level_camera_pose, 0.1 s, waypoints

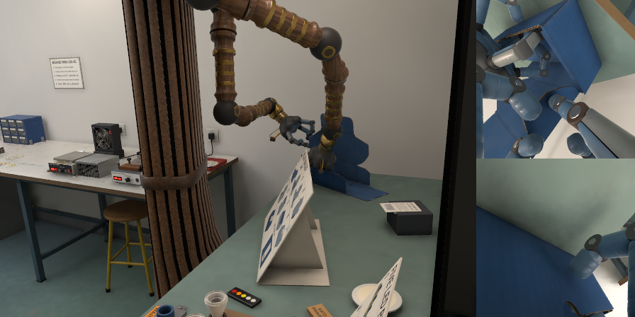R 311 613 1781, -20 87 44, -51 -48 72, 13, tips 0 2 177, 34 0 132, 0 35 132, -34 0 133. L 315 485 1895, 63 63 -47, -50 78 37, 15, tips 0 0 179, 34 0 132, 0 -35 132, -34 0 133. Base. Camera 629, -1 27 96, 100 5 0
R578653695480587544449452572013t500500500i500500500m500500500r500500500 L579621724563563453450578537015t500500500i500500500m500500500r500500500 B500500500

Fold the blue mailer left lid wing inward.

R578655695480587544448452571044t500468513m500499500r500500501 L586619718562562452450578538015i499500501m500500501
